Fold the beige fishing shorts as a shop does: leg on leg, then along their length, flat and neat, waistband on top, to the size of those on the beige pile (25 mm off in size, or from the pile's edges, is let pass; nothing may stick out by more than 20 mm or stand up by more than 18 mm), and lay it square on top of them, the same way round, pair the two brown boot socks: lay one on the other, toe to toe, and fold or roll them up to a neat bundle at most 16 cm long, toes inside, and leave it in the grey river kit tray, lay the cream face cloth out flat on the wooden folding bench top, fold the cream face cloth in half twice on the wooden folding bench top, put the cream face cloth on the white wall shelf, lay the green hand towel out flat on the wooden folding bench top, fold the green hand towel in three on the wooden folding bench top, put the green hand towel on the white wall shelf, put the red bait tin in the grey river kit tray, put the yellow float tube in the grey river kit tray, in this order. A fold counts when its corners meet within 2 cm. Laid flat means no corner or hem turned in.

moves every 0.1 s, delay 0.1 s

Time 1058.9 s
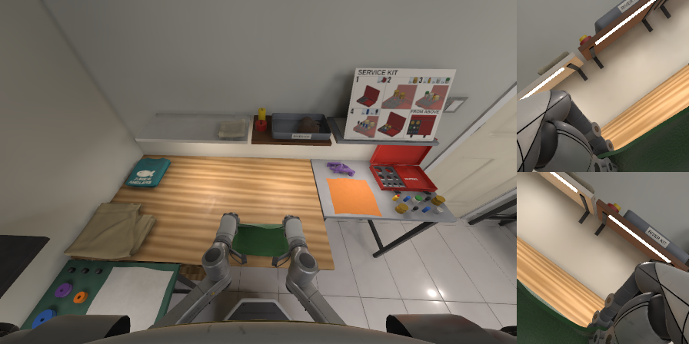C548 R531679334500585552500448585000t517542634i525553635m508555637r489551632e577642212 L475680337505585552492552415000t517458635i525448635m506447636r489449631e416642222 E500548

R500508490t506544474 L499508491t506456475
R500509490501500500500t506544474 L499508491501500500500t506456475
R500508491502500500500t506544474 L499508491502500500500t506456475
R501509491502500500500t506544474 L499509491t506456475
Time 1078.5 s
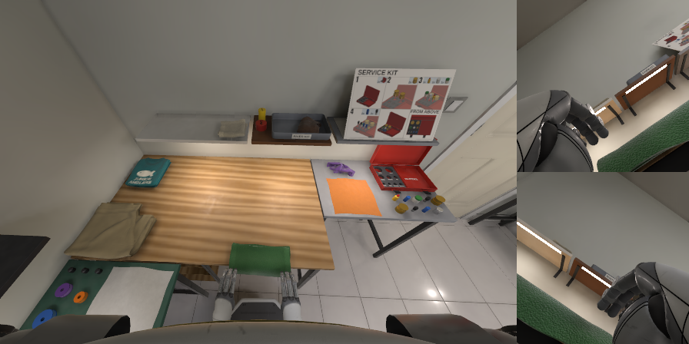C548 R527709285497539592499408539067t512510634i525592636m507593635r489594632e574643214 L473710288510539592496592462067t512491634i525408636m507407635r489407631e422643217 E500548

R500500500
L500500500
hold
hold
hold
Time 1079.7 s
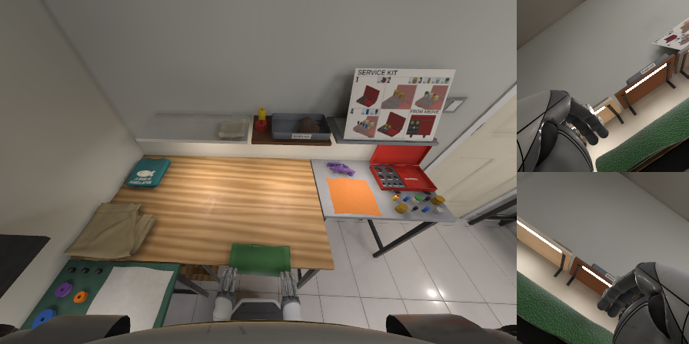C548 R527710287497539592499408539067t512510634i525592636m507593635r489594632e574643216 L473710291509539592496592461067t512491634i525408636m507407635r489407631e423643219 E500548

R501502511e501502512 L501500510
R501502511 L501500510
R501501510 L501499510
R501500510 L500499510
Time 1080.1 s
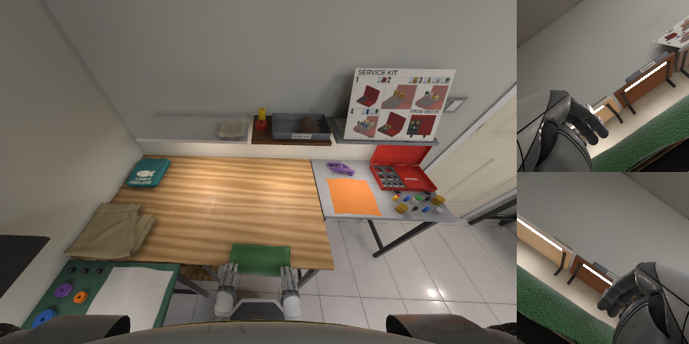C548 R527710291497539592499408539067t512510634i525592636m507593635r489594632e574644219 L474710294509539592496592461067t512491634i525408636m507407635r489407631e423644221 E500548

R500500510 L500499509
R500499510 L501500509
R501499510 L501500509
R501500510 L501500509e503501502
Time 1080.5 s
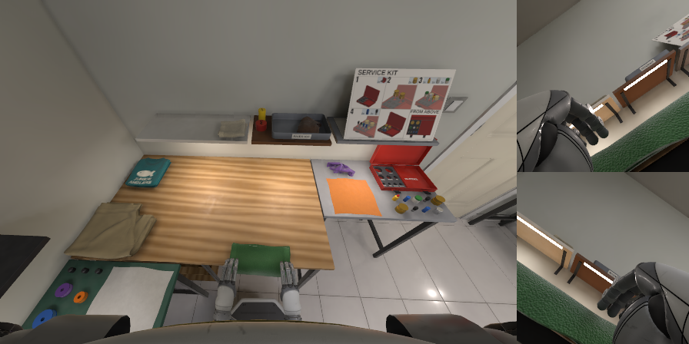C548 R527710296498539592499408539067t512510634i525592636m507593635r489594632e574644222 L474710299509539592496592461067t512491634i525408636m507407635r489407631e423644223 E500548

R501499509 L501499508
R500497505 L500497504
R500495500 L500494500
R500494497 L500494498
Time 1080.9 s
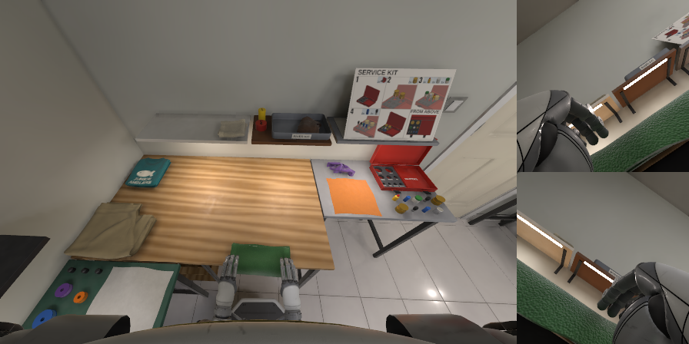C548 R527710299497539592499408539067t512510634i525592636m507593635r489594632e574645224 L474709301509539592496592461067t512491634i525408636m507407635r489407631e423644224 E500548

R500493497 L500493498
R501494497 L500494498
R500494497 L500494497
R500494497 L500494497
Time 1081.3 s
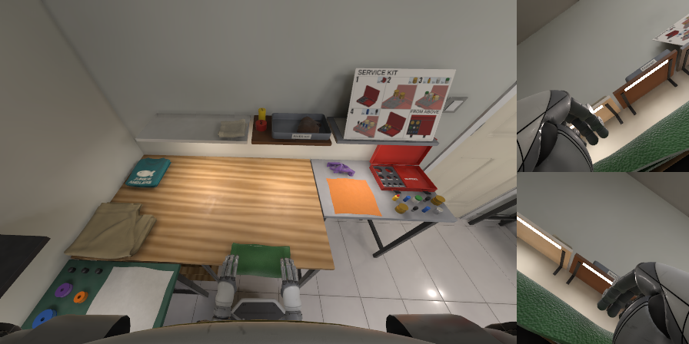C548 R528707298498539592499408539067t512510634i525592636m507593635r489594632e577644222 L474707301509539591496592461067t512491634i525408636m507407635r489407631e421644222 E500548

R500494497 L499494498
R500493497500500500500 L499494499500500500500
R499493498499500500500 L500494499499500500500
R499493499498500500500 L501494499498500500500
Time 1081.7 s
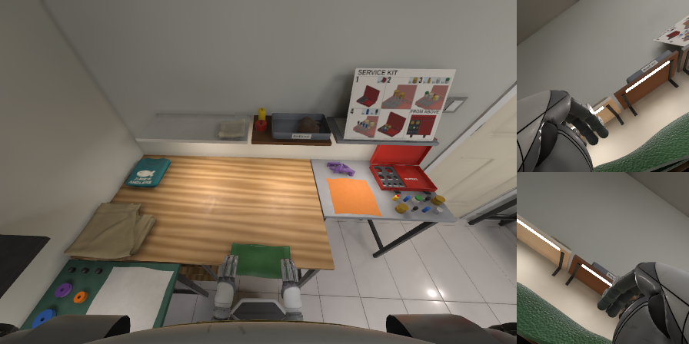C548 R528705297498540592499408540067t512509634i525592636m507593635r489594632e579643219 L474704300509540591496592460067t512491634i525408636m507407635r489407631e419643220 E500548

R500493499498500500500 L500495499498500500500
hold
L500498499
R500499499500500500500
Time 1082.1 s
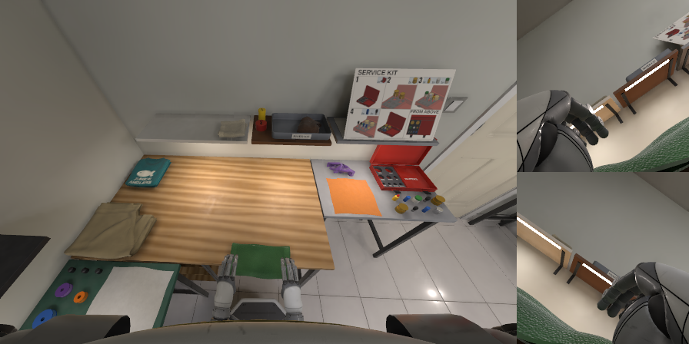C548 R527703297498542591499409542067t512509634i525592636m507593635r489594632e582642217 L474703300509542590496591458067t512491634i525408636m507407635r489407631e417642218 E500548

hold
R500500500 L500500500
hold
Rt501503500i500498500m500497500r500498500 Lt500497500i500502500m500503500r500503500
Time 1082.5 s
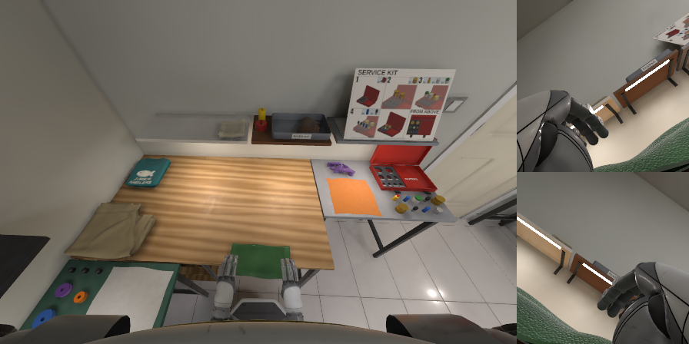C548 R527703296498542591499409542067t512509634i525592636m507593635r489594632e582642217 L474703300509542590496591458067t512491634i525408636m507407635r489407631e417642218 E500548

R500500499t501505500i500496500m500495500r500496500 L500501499499500500500t501495500i500505500m500505500r500505500
R500501498t501505500m500495500r500496500 L500502498m500505500r500505500
R500502498t501504500i500496500m500495500r500495500 L500502498t501496500i500505500m500505500r500505500
R500502498t501504500i500495500m500495500r500495500 L500501499t501496500i500505500m500505500r500505500
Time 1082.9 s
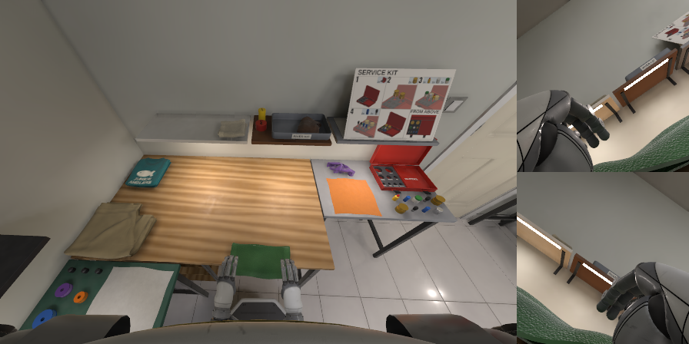C548 R527703296498542591499409542058t513514634i525589636m507588636r489590632e582642217 L474703299509543590496590458058t512487634i525412636m507412635r489412631e417642218 E500548

R500502499499500500500t501504500i500495500m500495500r500495500 L500501499i500505500m500505500r500505500
R500501499t501504500i500495500m500495500r500495500 L500502498t501496500i500505500m500505500r500505500
R501501498t501504500i500495500m500495500r500494500 L500502498t501496500i500505500m500505500r500505500
R501502498t501504500i500495500m500495500r500494500 L500501498t501496500i500505500m500505500r500505500
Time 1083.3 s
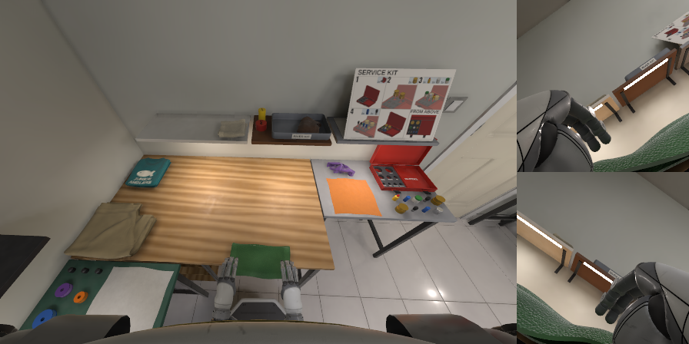C548 R527704296498543590499410543048t513518634i525582636m506581636r489583632e581642217 L474704299509543590496590458047t513482634i525419636m507419635r489418631e417642218 E500548

Rt501504500i500494500m500495500r500494500 L499501498499500501500t501496500i500506500m500505500r500505500
R499501499t501504500i500494500m500495500r500494500 L499502498t501496500i500506500m500505500r500505500
R500501498t501504500i500494500m500495500r500494500 L500502499t501495500i500506500m500505500r500505500
R500502498499500500500t501504500i500494500m500495500r500494500 L500502499t501495500i500506500m500505500r500505500
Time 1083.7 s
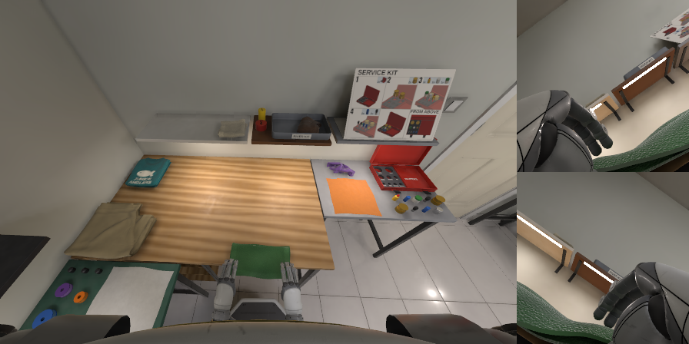C548 R527705295498543590499410543036t514523634i525575636m506575636r489575632e581642217 L474705298509543590495590457036t514477634i525426636m507425635r489424631e417642218 E500548

Rt501504500i500494500m500494500r500494500 L500502498t501495500i500506500m500505500r500505500
R500501499t501504500i500494500m500494500r500494500 Lt501495500i500506500m500505500r500505500
R500501498t501504500i500494500m500494500r500494500 L500501499t501495500i500506500m500505500r500505500
R500502498t501505500i500494500m500494500r500494500 L500501499t501495500i500506500m500505500r500505500
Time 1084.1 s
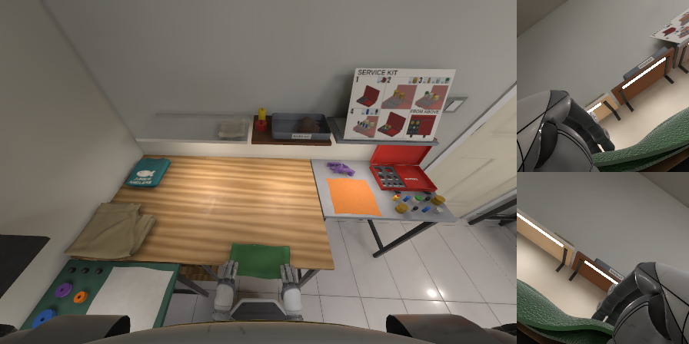C548 R527706295498544590499410544024t515527634i525568636m506568636r489568632e581642217 L474706298509543590495590457023t515472634i525433636m507431636r489431631e418642218 E500548

Rt501505500i500494499m500494499r500494500 L500501498499500500500t501495500i500506500m500505500r500505500
R500500499499500500500t501505500i500493499m500494499r500494499 Lt501495500i500506500m500506500r500505500
Rt501505500i500494500m500494500r500494499 Lt501495500i500507500m500506500r500505500
Rt501506500i500494500m500495500r500494500 L500500499t501495500i500508499m500506499r500505500
